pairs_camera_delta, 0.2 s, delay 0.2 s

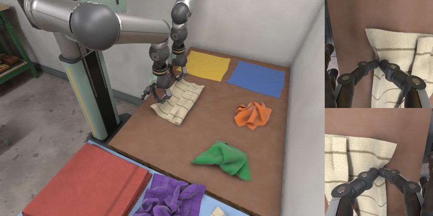R -8 -37 869, 1 72 70, -89 -31 33, 0, tips 0 -9 145, 23 82 144, 0 6 146, -23 78 145. L 75 -155 988, 2 71 70, 89 31 -33, 0, tips 0 10 146, 23 -77 145, 0 -7 147, -23 -78 145. Base. Camera 1429, -2 -71 -70

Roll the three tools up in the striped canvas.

R: position x=+5 y=-4 z=-7 grip=+1 thumb thumb_x=+0 thumb_y=+17 thumb_z=-8 index index_x=+0 index_y=+0 index_z=+0 middle middle_x=+0 middle_y=-23 middle_z=-13 ring ring_x=+0 ring_y=+1 ring_z=+0 | L: position x=+5 y=-3 z=-6 thumb thumb_x=+0 thumb_y=-18 thumb_z=-9 index index_x=+0 index_y=-1 index_z=+0 middle middle_x=+0 middle_y=+26 middle_z=-15 ring ring_x=+0 ring_y=+0 ring_z=+0 | base forward=+0 left=+0 turn_left=+0.0
